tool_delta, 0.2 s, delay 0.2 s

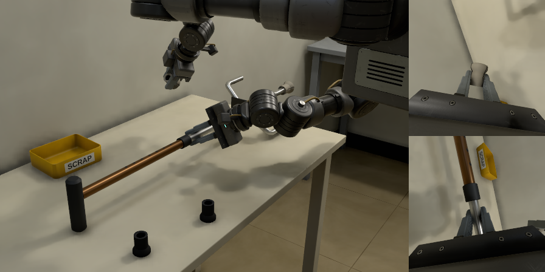R -29 534 1159, -85 47 22, -40 -86 31, 18. L -100 432 1322, -39 77 50, 17 59 -79, 26. Base. Camera 607, 0 42 91, 100 0 0

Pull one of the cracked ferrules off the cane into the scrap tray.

R500501499499500499482 L391545528488482524474 B500500500
